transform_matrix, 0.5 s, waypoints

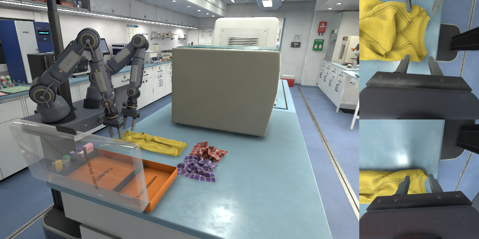R 296 17 40, 0 17 -99, -100 1 0, 50. L 293 143 41, 0 -36 -93, -100 0 0, 50. Base. Camera 1073 -946 579, -35 87 -34, 93 38 2
right matrix: -0.006 -1.000 -0.002 0.296 -0.986 0.005 0.168 0.017 -0.168 0.003 -0.986 0.040; gripper: 0.050
left matrix: -0.003 -1.000 -0.004 0.293 -0.934 0.004 -0.357 0.143 0.357 0.003 -0.934 0.041; gripper: 0.050
base: 0.000 0.000 0.000

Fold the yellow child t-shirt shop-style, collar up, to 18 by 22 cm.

right matrix: -0.005 -1.000 0.001 0.296 -0.987 0.005 0.160 0.018 -0.160 0.000 -0.987 0.019
left matrix: -0.007 -1.000 0.006 0.293 -0.933 0.004 -0.361 0.136 0.361 -0.008 -0.932 0.021
